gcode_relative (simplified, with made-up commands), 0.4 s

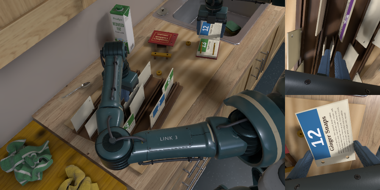R 599 -70 121, 0 1 -100, -68 -73 0, 89. L 429 409 145, 1 0 -100, 79 62 1, 11. Base. Camera -187 559 878, 61 -22 -76, -43 -90 -8

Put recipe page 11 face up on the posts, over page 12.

T1 G91 G1 X-3.1 Y3.3 Z-7.1 A-0.5 B-0.2 C0.0 S83.2
T2 G91 G1 X5.4 Y-3.6 Z-11.0 A0.0 B0.0 C0.7 S11.4
